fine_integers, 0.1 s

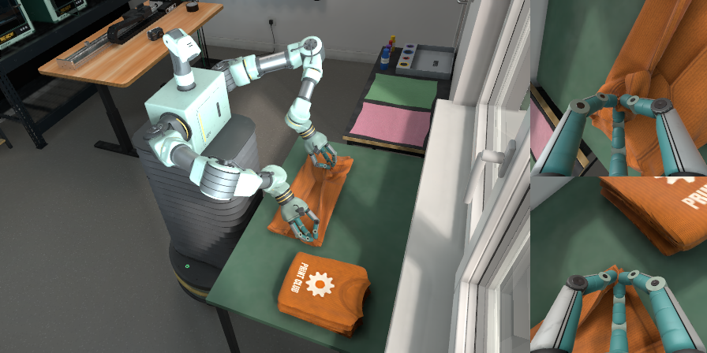R 568 -220 33, 64 -23 -73, -74 -43 -51, 1, tips 0 -11 145, 6 4 144, -6 5 144. L 526 122 58, 56 -2 -83, -44 -85 -28, 4, tips 0 11 144, 8 -5 144, -8 -5 144. Base. Camera 842 -1000 1094, -35 64 -68, 91 40 -9
56798,-21986,3337,-22874,15559,-10501,137,0,-1090,14526,575,417,14380,-632,498,14371,52634,12213,5825,-27682,7837,-8512,398,0,1096,14386,815,-466,14394,-831,-485,14355,0,0,0

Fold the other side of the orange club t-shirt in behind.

56682,-22006,3251,-22837,15535,-10572,0,0,-513,14247,97,27,14083,-126,30,14062,52450,12216,5599,-27643,7836,-8541,0,0,-224,13628,-988,554,13118,917,565,13093,-1,0,3
